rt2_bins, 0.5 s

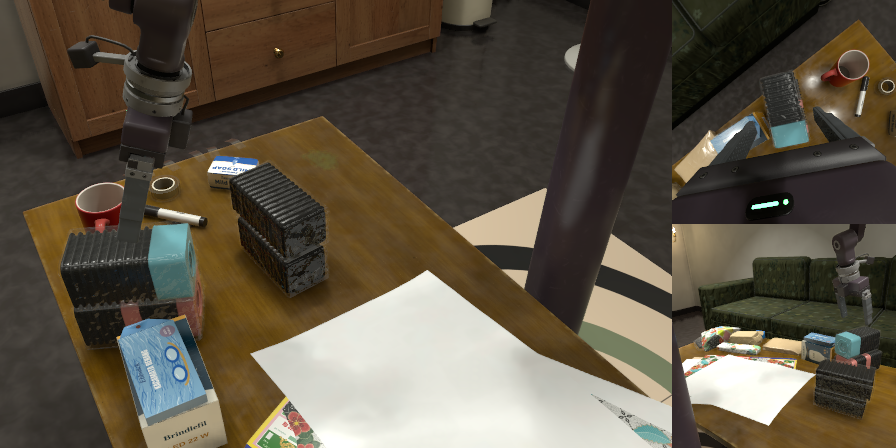R 595 51 225, 33 0 -94, -2 -100 0, 97. Camera 426 722 720, -9 -77 -64, -99 13 -2

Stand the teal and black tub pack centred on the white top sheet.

0 136 128 100 127 128 126 30
